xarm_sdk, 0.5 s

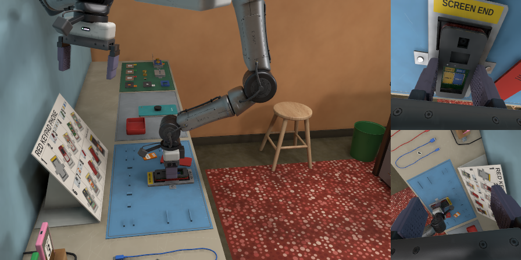R 527 168 517, 20 -3 -98, 52 -84 13, 94. L 189 109 35, 0 0 -100, -70 -71 0, 49. Base. Camera 981 804 771, -71 -53 -48, -61 80 2
right.set_servo_cartesian([527.1, 167.8, 516.7, 172.4, -8.5, 33.1])
right.set_gripper_position(850)
left.set_servo_cartesian([189.4, 108.7, 35.4, 179.9, 0.0, -44.5])
left.set_gripper_position(443)
base.move(0.0, 0.0, 0.0)

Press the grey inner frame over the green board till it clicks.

left.set_servo_cartesian([189.2, 108.7, 30.7, 179.9, 0.0, -44.5])
left.set_gripper_position(403)
base.move(-0.1, 0.0, 0.0)
